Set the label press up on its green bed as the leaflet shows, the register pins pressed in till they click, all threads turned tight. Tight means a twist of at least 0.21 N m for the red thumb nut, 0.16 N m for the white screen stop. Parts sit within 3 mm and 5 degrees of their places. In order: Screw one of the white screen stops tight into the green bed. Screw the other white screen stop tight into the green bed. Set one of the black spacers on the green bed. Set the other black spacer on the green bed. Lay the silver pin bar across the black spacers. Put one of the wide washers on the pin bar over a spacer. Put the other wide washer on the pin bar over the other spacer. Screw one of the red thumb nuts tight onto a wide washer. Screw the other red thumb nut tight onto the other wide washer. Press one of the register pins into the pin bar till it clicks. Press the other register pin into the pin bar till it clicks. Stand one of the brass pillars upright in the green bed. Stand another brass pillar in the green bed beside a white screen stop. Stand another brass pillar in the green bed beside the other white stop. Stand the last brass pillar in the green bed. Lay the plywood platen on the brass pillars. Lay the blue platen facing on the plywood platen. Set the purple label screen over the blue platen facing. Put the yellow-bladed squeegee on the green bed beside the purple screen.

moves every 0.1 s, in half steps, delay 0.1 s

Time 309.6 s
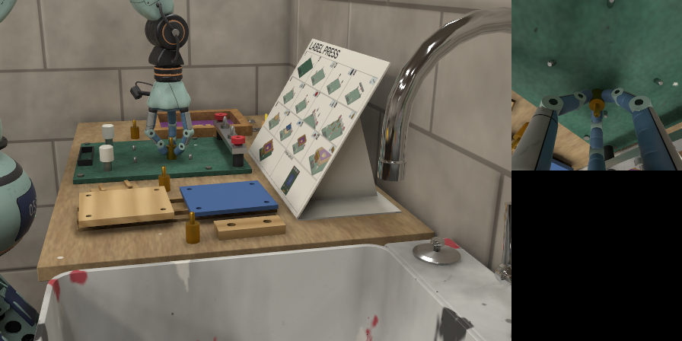C518 R452590568499600500585500552017t500484647i514508646m485509646e411455545

R534466494
R553472494
R547490496t500510496i489493494m511494494
R528508496t500511495i487492493m513493493
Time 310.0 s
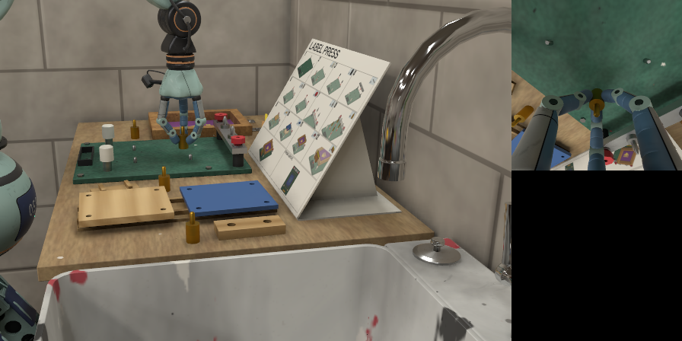C518 R461584567499600500585500552017t500484647i514508646m485509646e411455543

R512510498
hold
hold
hold
R500504500
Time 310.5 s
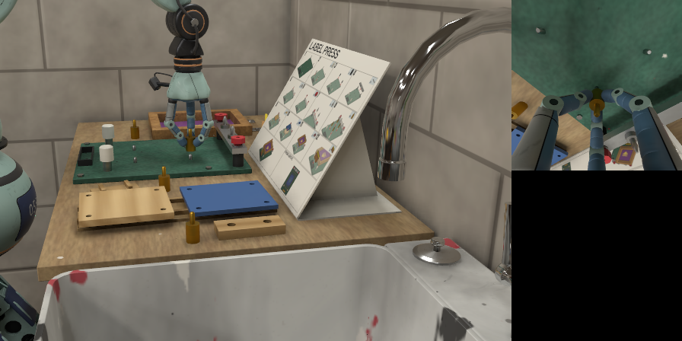C518 R463585567499600500585500552017t500485647i514508646m485509646e413456543

R498508501498500501500
R498510501
R501508502
R500506500
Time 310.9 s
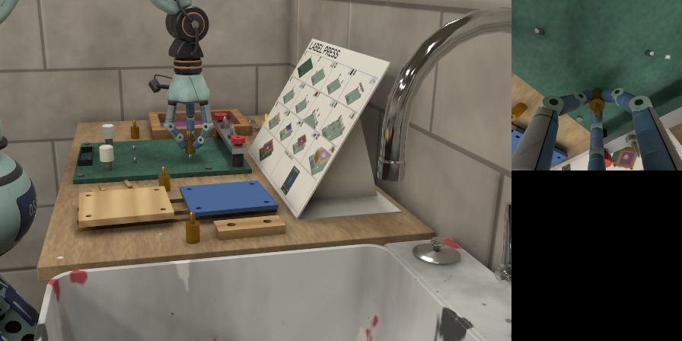C518 R463587567499600499585501552017t500485647i514508646m485509646e414457544

R500508500
R500516500
R500520500
R500512500
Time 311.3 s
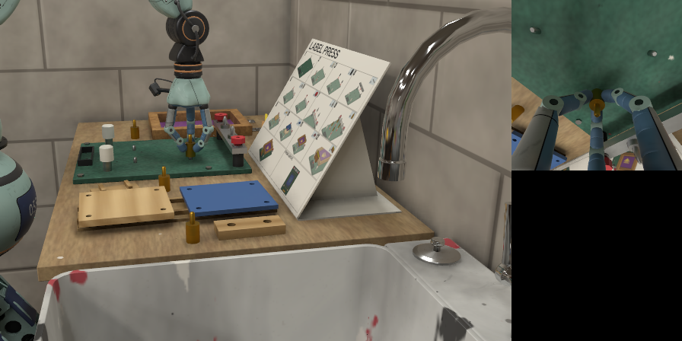C518 R463589567499600499585501552016t500485647i514508646m485509646e416458545

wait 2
Rt500508496i490494495m510495495
Rt500503499i497498499m503498499
R500498500t500499500i501501500m499501500
R500494500t500497500i503502500m497502500
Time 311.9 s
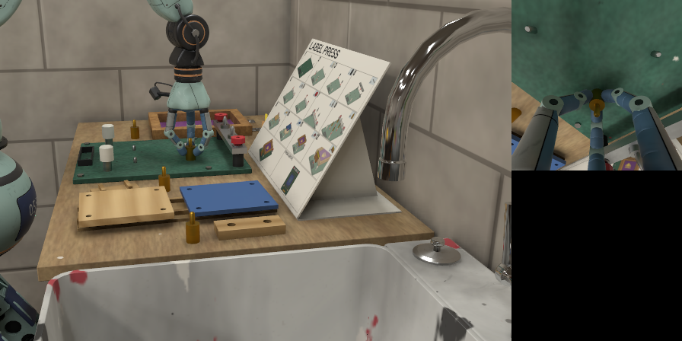C518 R463591567499600499585501552018t500484647i514509647m484509646e416458545

R500478500t500495500i504502500m496502500
R499456498t500489500i508504500m492505500
R500442489t500492500i506503500m495503500
R501440474
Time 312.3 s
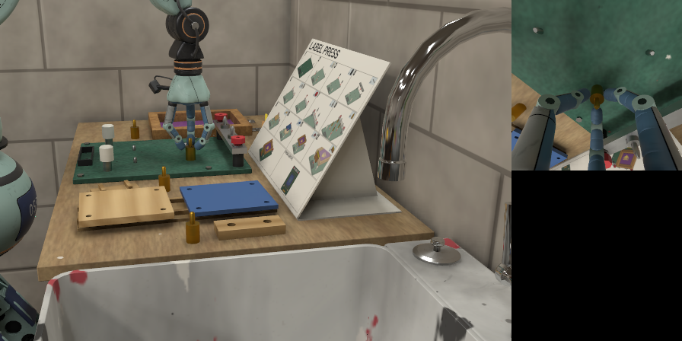C518 R463584567499600499585501552031t500476647i520512647m479512646e411455542

R507458440
R511480405
R512496383
R514504376
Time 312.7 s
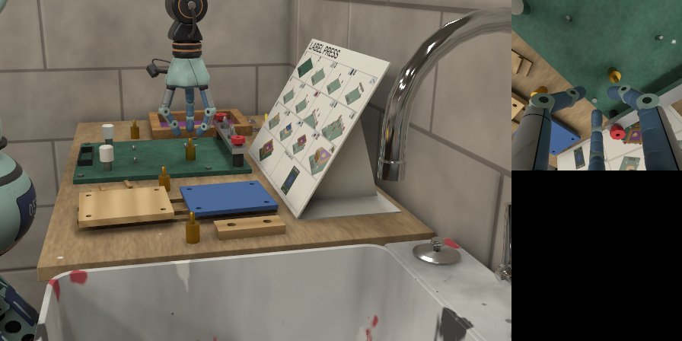C518 R465576551499600500585500552036t500474647i522513647m477513646e407451534

R513508373
R513508373
R513508373
R513508373
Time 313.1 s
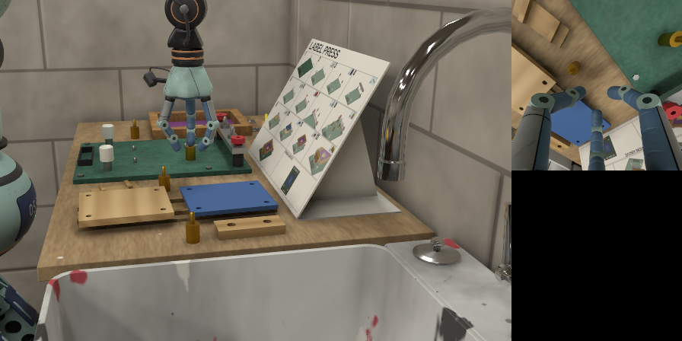C518 R467578527499600501585500552036t500474647i522513647m477513646e408451528

R513508373
R513508375499500498500
R514508372
R514508372
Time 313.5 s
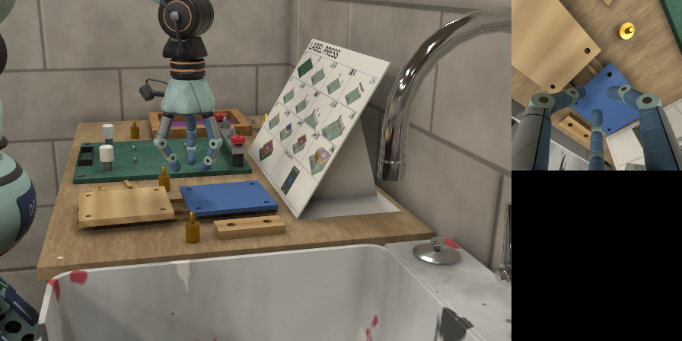C518 R471579496500600501585499552036t500474647i522513647m477513646e414455515

R514508376
R511510386
R509514410
R507518440
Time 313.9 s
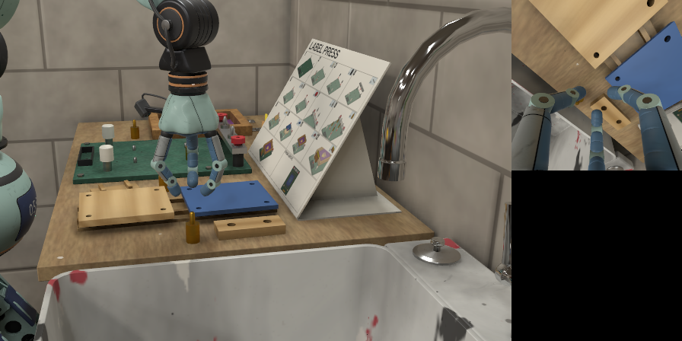C518 R473581474500600501585499552036t500474647i522513647m477513646e418460506

R505512471
R501504491
hold
hold
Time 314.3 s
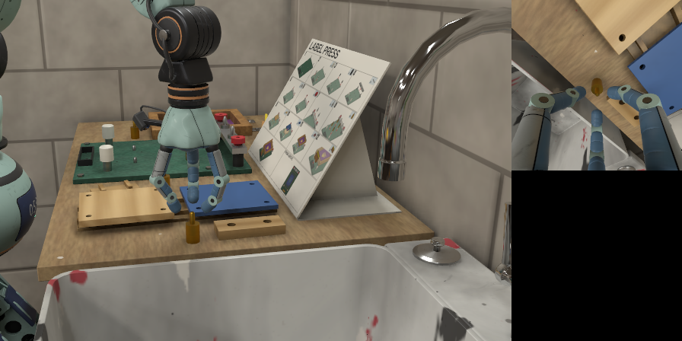C518 R474583465500600501585500552036t500474647i522513647m477513646e420463501

R501522502
R501544502
R501550502
R500542500
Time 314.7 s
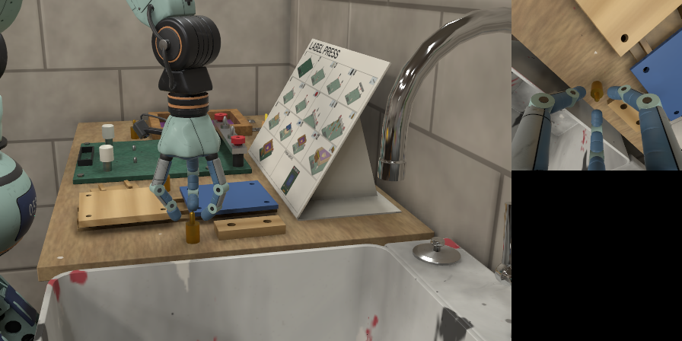C518 R474589465500600500585500552036t500474647i522513647m477513646e424466500

R500526500
hold
hold
hold
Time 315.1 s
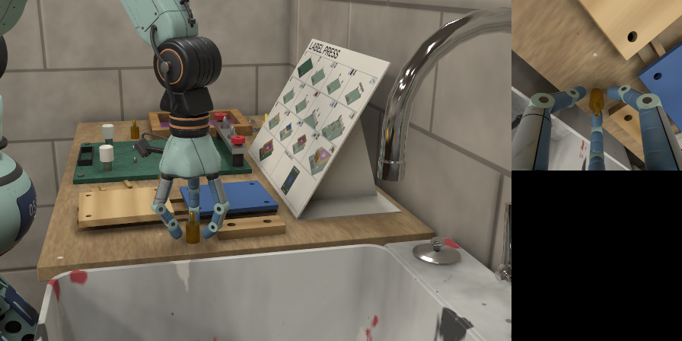C518 R474594466500600500585500552036t500474647i522513647m477513646e425467499

hold
R500500500t500506500i495497500m504498500
hold
Rm504498500
Rt500506500i495497500m504498500
Rt500505500i495497500m504498500
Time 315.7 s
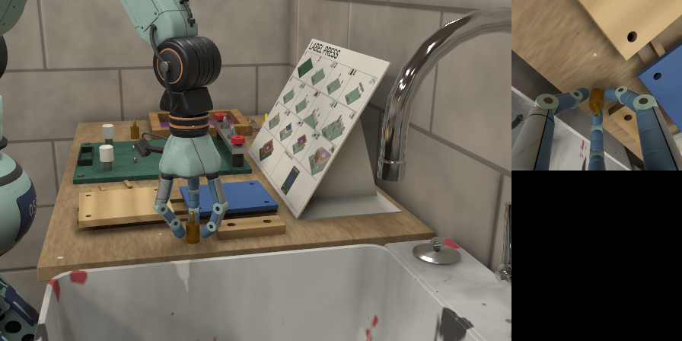C518 R474594466500600500585500552027t500479647i518511647m481511646e425467499

Rt500505500i495497500m504498500
Rt500501499i495497499m504497500
Rt500500499i500499499m504497500
Rt500505498i494496497m504497498
Rt500510496i489494494m509495495
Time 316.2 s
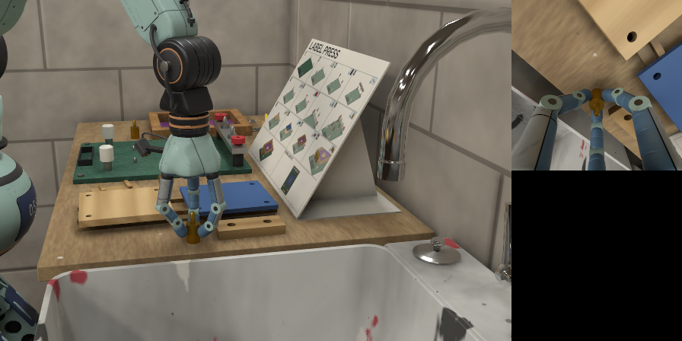C518 R474594466500600500585500552019t500482647i515508647m485509647e425467499

R500496500
R499478503
R493458509i490493494
R478452533i490493495
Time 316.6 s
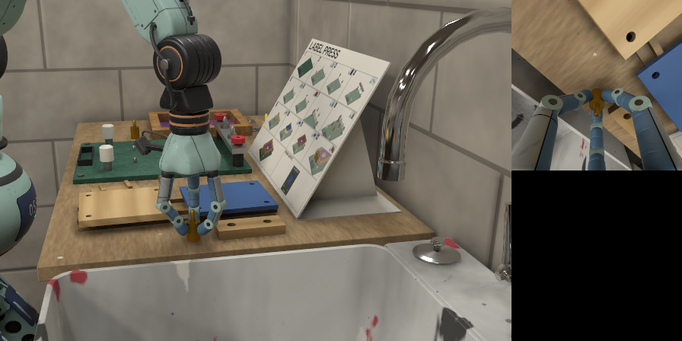C518 R474591466500600500585500552017t500484646i514509647m485509646e423465501

R462456560500502500500m509495495
R448472582500504500500t500509496i489492494m510494494
R436486597501506502500t500510496i487491493m512494494
R433496600501506502500t500512495i486491492m513493493
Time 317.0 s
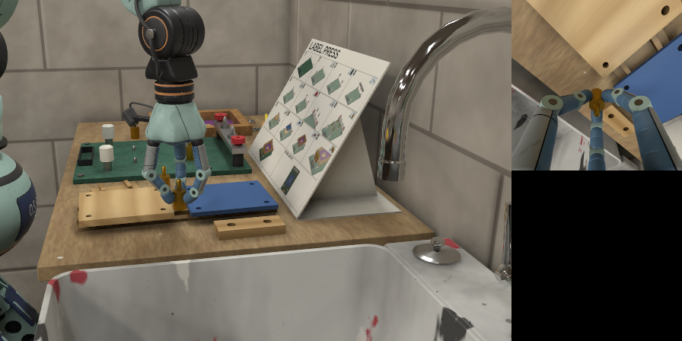C518 R466583477501600500586499551017t500484647i514508647m485509646e415457508

R434500602501506502500
R437500605503506501500
R444498607503506501500t500511495
R450498611503506501500
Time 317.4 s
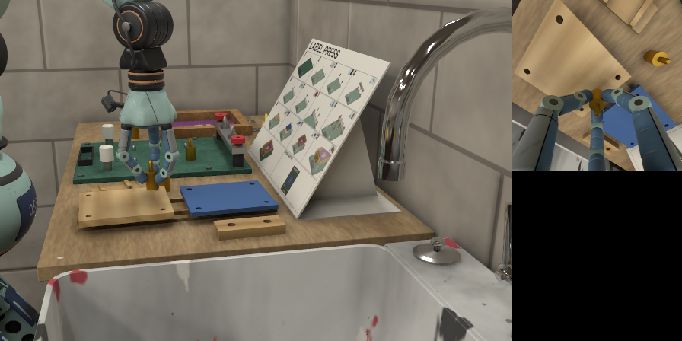C518 R450583503500600500589500546016t500485647i514508647m485509646e402448522

R455500613503506501500
R465500616500506500500
R470498621502506499500
R474498619503506501500
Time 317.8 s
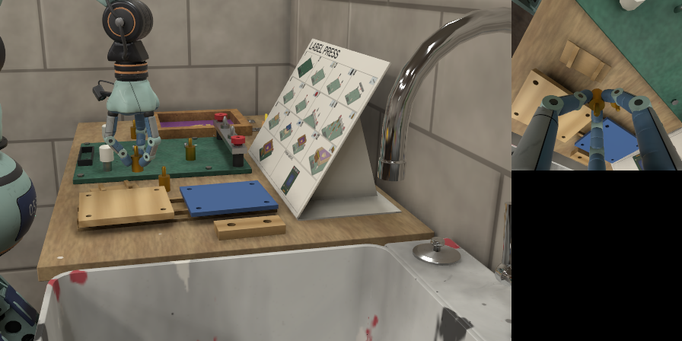C518 R441583527501600499591500542016t500485647i514508647m485509646e395445529

R477500621503506501500
R478502614503504501500
R480504600503504501500
R485512573
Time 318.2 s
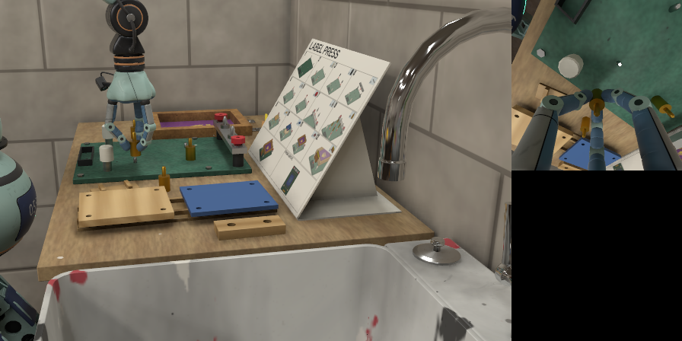C518 R435583552500600499592500539016t500485647i514508647m485509646e394446535

R493518547503502501500
R497514522
hold
hold
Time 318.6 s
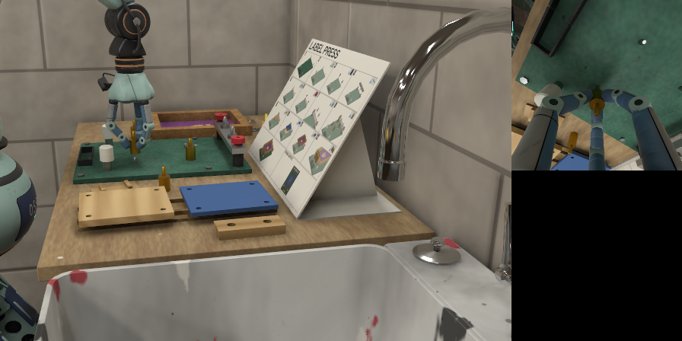C518 R434585561500600499593500537016t500485647i514508647m485509646e397447538

R500498500502500499500
hold
R501500502
R501506502501500504500
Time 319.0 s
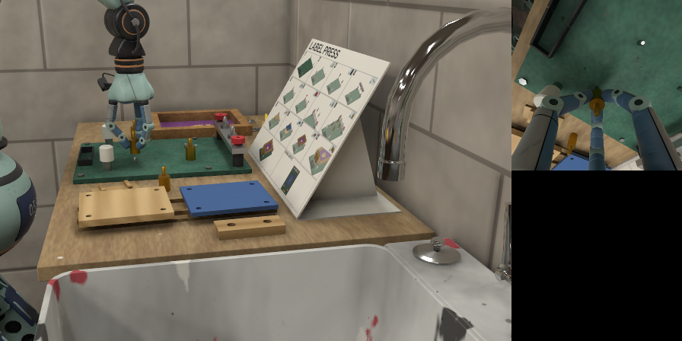C518 R434585561500600500593500537016t500485647i514508647m485509646e397447538

R501510502
R500510500501500504500
R500506500
R500506500
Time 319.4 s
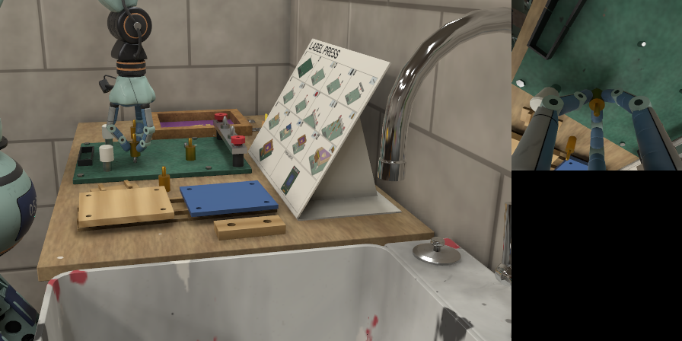C518 R434587561498600501593502537016t500485647i514508647m485509646e399448539

R500510500
R500516500
R500518500
R500512500
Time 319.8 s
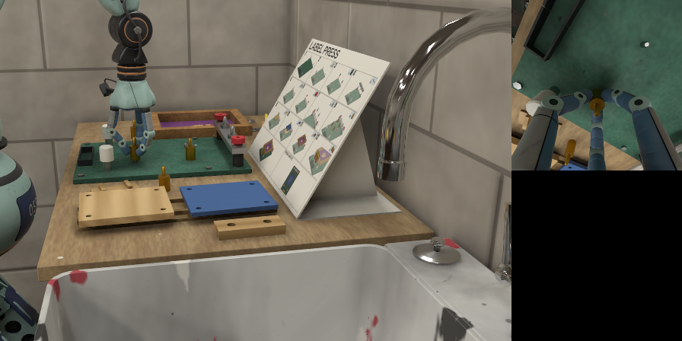C518 R434590561497600501593502537016t500484647i514508647m485509646e402450540

hold
hold
Rt500508496i490493494m510495495
R500500500t500503499i496497499m503498499
R500498500t500499500i501501500m499501500
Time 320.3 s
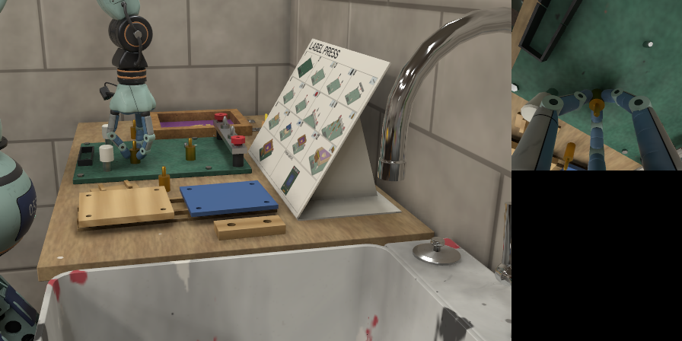C518 R434591561497600501593502537017t500484647i514508647m485509646e403450541

R500494500t500497500i503502500m497502500
R500480500t500495500i504502500m496502500
R500462500t500490499i508504499m492505500
R504450492t500492500m495503501
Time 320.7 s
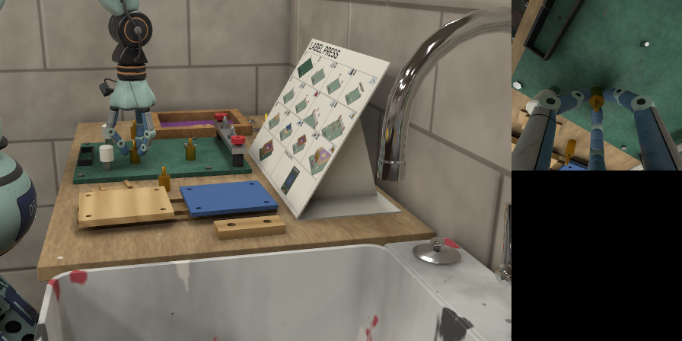C518 R434588561498600501593502537024t500480647i517510647m482511646e401449540

R512450481t500495500i505502500m497502500
R528468452499500498500t500499500i502501500
R543490423
R554502407
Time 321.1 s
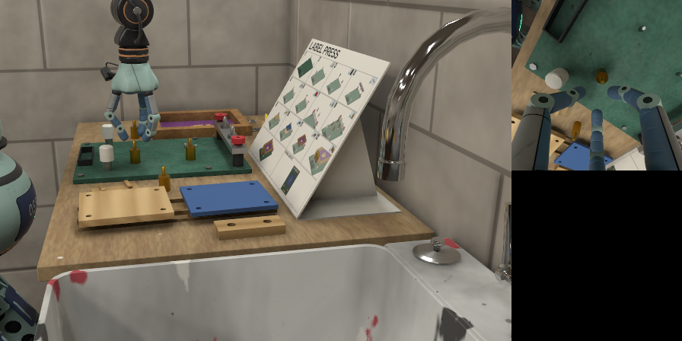C518 R439579551498600501593501537036t500474647i523513646m478513646e393445533

R557508402497500499500
R555510402
R549510411
R537514432
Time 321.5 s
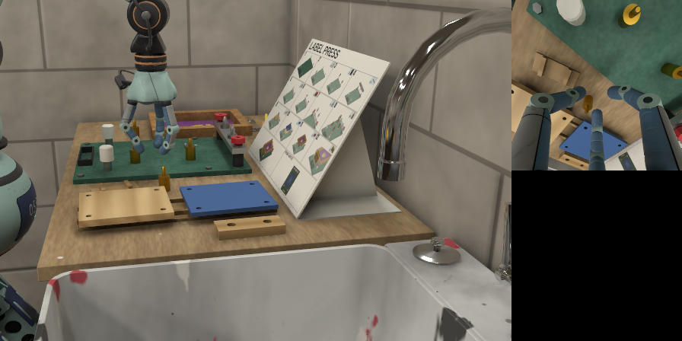C518 R451581530499600502593501537036t500474647i523513646m478513646e401448529

R525516455497500497500
R513510476
hold
hold
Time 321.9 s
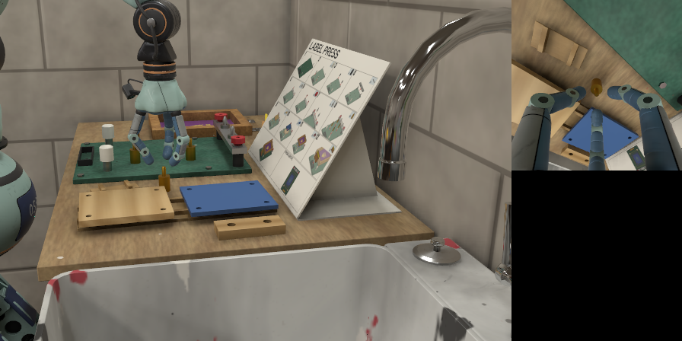C518 R455583524500600501593500537036t500474647i523513646m478513646e404449527

hold
R500514500
R500528500
R501536502
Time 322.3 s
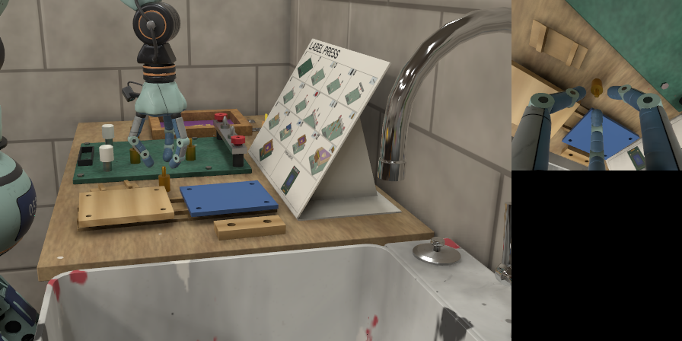C518 R455586524500600500593500537036t500474647i523513646m478513646e407451527

R501538502
R500534500
R499526498
R500514500
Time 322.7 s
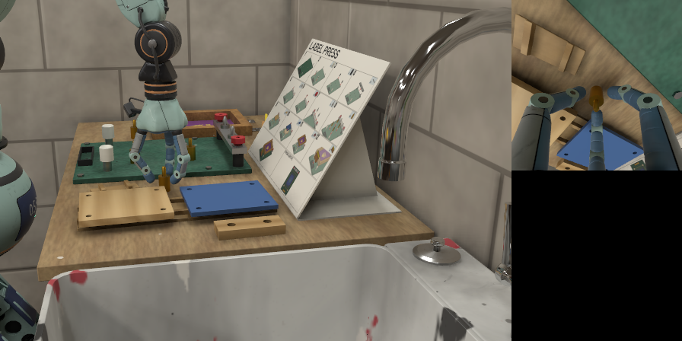C518 R455592524500600500593500537036t500474647i523513646m478513646e412453527

hold
R500500500
hold
Rt500505500i496498500m504497500
hold
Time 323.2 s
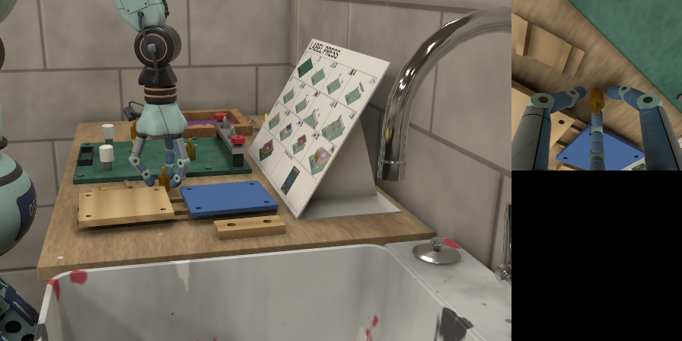C518 R455594524500600500593500537035t500475647i522513646m478513646e414454527

Rt500505500i496498500
Rt500505500i496498500m504498500
Rt500505500i496498500m504498500
Rt500505500i496498500m504498500
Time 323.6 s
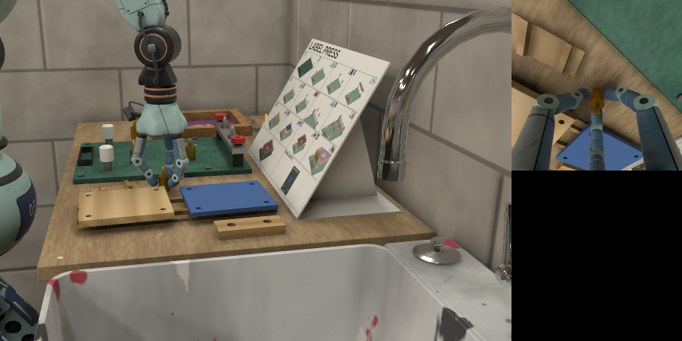C518 R455594524500600500593500537023t500481647i518510647m483510646e414454527

Rt500505500i496498500m504498500
Rt500500499i496498500m500499500
Rt500502499i498499499m502498499
Rt500506497i493496496m508495496
Rt500511495i489493493m513493493
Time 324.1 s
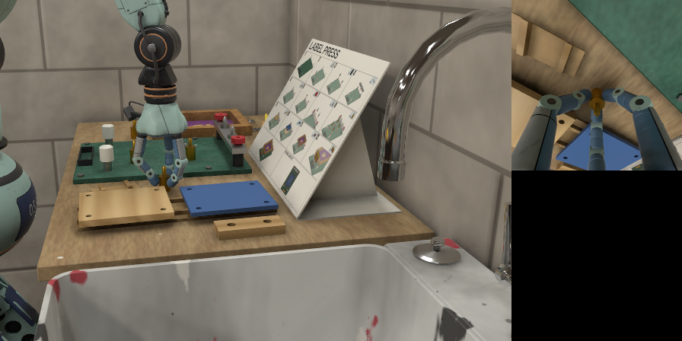C518 R455594524500600500593500537019t500483647i515509647m485509647e414454527

Rt500508497i491495496m510494495
R501496502t500508497i492495496
R499480509i491495496m510494495
R498464520i491494495
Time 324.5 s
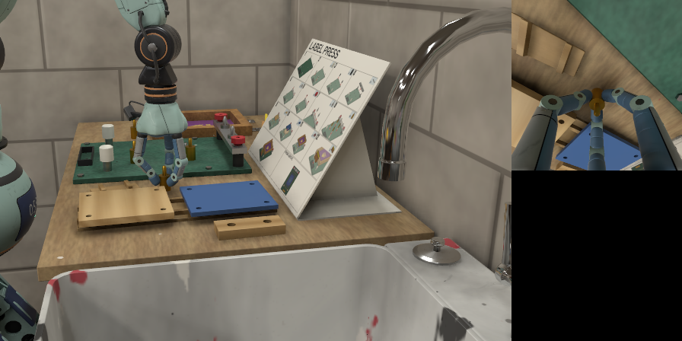C518 R455592525500600500593500537017t500484646i515509646m485509646e412453527

R498464554t500508496
R497472588t500509496i490494494m511493494
R492482609t500510495i488493494m512492493
R487488619t500511495i488493493m513492493
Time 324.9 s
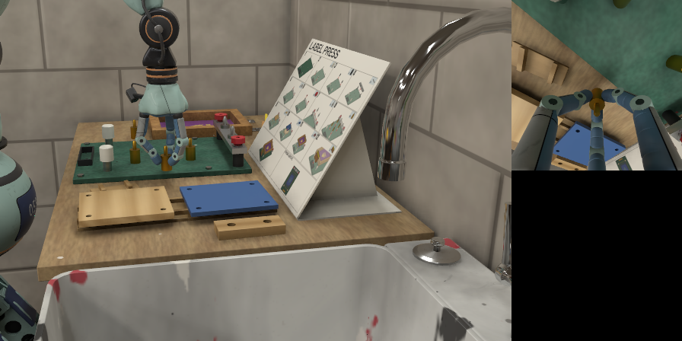C518 R454586539500600500593500537017t500484646i514508646m486509646e407451531

R474492619
R459492618
R441492610t500510495
R429492601
